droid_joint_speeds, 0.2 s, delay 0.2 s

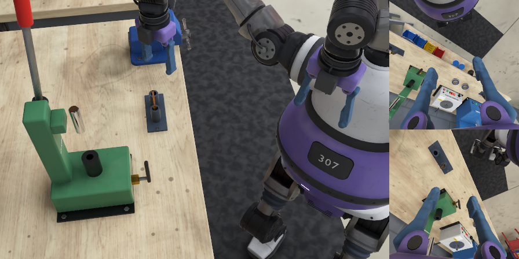R joints 20 119 7 113 127 -102 23, 306 -436 292, 1 1 -100, -1 100 1, 60. L joints 153 7 -102 80 -27 98 -107, 311 -18 410, -2 -3 -100, -3 100 -2, 76. Torso joints 221. Camera 897 144 1057, -49 -39 -78, -61 79 -2

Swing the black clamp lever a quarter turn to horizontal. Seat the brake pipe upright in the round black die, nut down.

[1.35, -0.12, -1.26, 0.43, -0.29, 0.36, -0.36, 0.60, -0.36, 0.03, -0.19, 0.23, 0.26, -0.92, 0.60, 0.60, 0.009]
